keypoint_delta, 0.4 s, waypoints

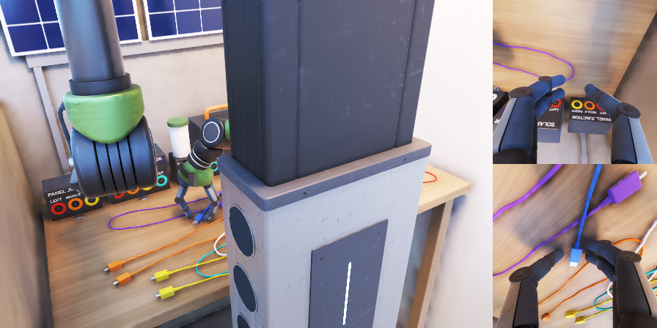R -151 565 846, -1 100 -7, 99 1 -11, 31, tips 0 -25 146, 12 23 147, -12 23 147. L -373 455 790, -8 98 15, -88 0 -47, 29, tips 0 24 146, 12 -22 147, -12 -22 147. Base. Camera 584, -2 45 89, 100 4 0

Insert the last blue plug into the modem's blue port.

R500458500505500499496500500t500500500i500500500m500500500 L500500500496500498504500502t500500500i500499500m500499500 B500500500
